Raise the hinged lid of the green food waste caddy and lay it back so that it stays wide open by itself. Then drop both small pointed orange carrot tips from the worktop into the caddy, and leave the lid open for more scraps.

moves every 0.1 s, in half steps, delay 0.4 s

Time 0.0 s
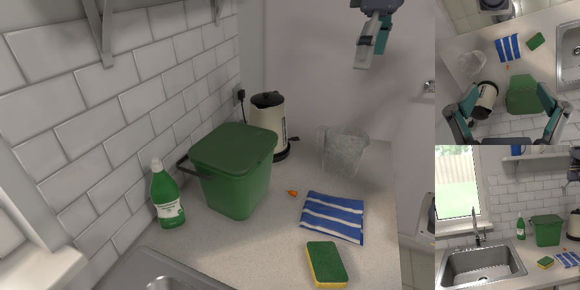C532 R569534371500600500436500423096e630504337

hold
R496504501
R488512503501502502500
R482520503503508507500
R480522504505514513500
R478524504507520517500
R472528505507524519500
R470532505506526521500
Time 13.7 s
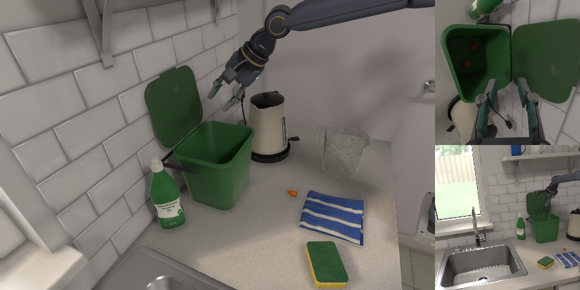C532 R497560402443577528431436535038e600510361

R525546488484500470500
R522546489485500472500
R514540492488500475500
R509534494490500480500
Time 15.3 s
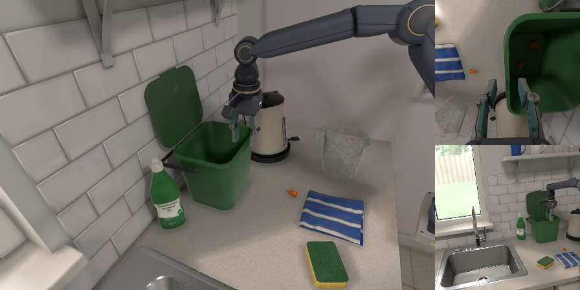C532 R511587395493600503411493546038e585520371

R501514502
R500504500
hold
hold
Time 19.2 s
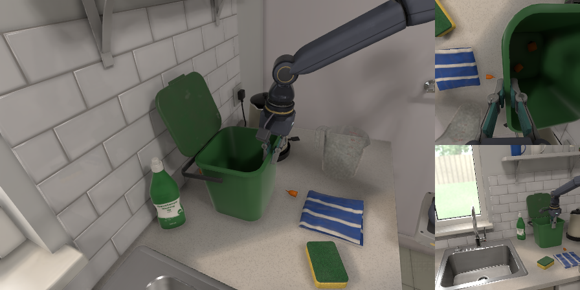C532 R527594384490599506412488546009e599510362

R517498467
R517498457501500502500
R516498448501502502500
R509498445
R501498444501502502500
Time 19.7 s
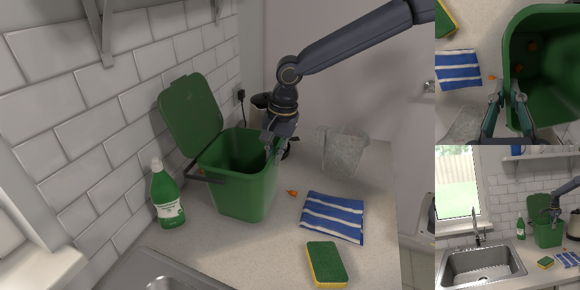C532 R529594381490599506412488546009e601509360

R494496440501502502500
R487498440501502502500
R483500445500502500500
R480502450497502497500
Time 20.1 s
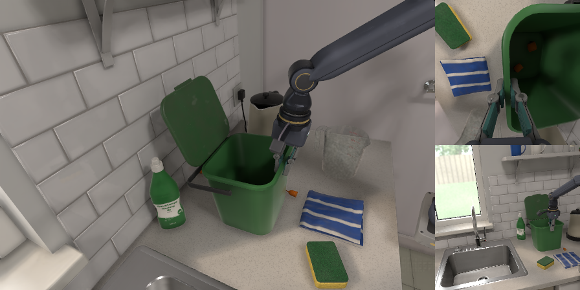C532 R532594370489599506413488547009e605507354

R482506460496500495500
R485510467496500495500
R489508477
R492504484499500498500
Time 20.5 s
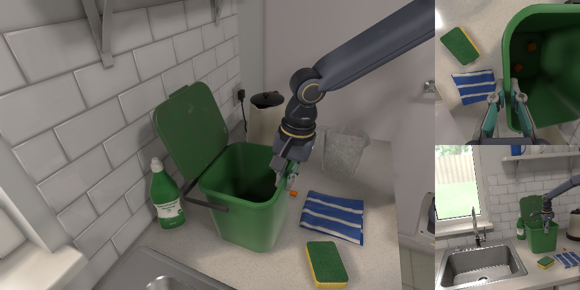C532 R530594357490599506414488549009e603507351

R494502491
hold
hold
hold
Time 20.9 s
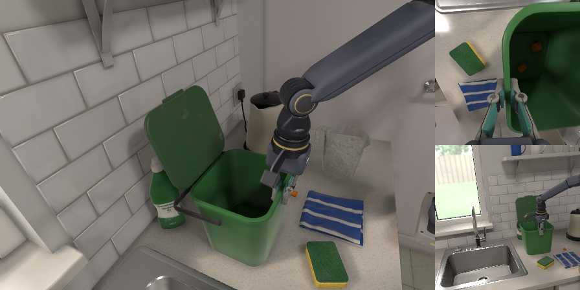C532 R526596350493600504414492550008e598508352

R500502500499500498533
hold
hold
hold
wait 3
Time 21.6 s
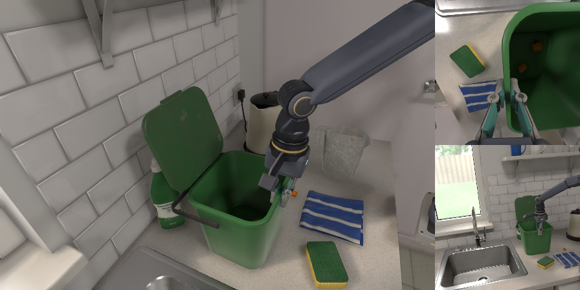C532 R525596349493600504414492550008e597509352

hold
hold
hold
hold
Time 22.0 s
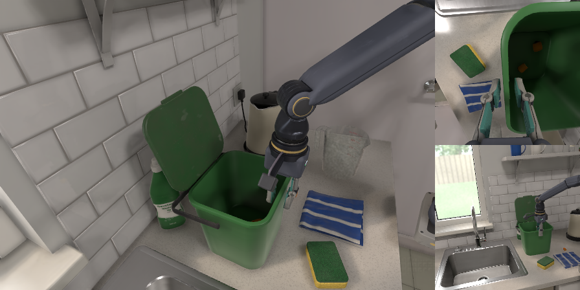C532 R525596349493600504414492550030e597509352

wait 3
R502492499
R503480501499498498500
R503468503499492498500
R503462503500482500500
R507452508502474499500
